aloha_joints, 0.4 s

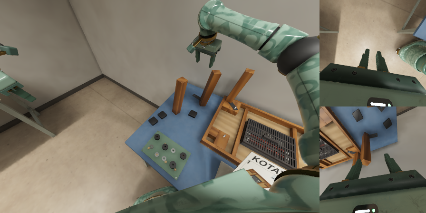R joints 104 44 -86 76 114 -124 -47, 608 -382 363, 17 -32 -93, 88 47 -1, 66. L joints 102 59 -81 91 120 -113 24, 556 382 358, 21 5 -98, -67 -72 -18, 21. Torso joints 307. Base. Head -15 50. Camera 153 -20 639, 62 -17 -77, -26 -97 0
[1.778, 1.033, -1.418, 1.580, 2.103, -1.981, 0.419, 0.19, 1.817, 0.775, -1.502, 1.321, 1.982, -2.163, -0.817, 0.60, 0.307, 0.000, 0.000, 0.000, -0.263, 0.871]

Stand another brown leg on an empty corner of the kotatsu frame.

[1.778, 1.033, -1.418, 1.581, 2.103, -1.980, 0.420, 0.19, 1.868, 0.609, -1.610, 1.413, 2.179, -2.212, -0.399, 0.64, 0.307, 0.000, 0.000, 0.000, -0.263, 0.871]
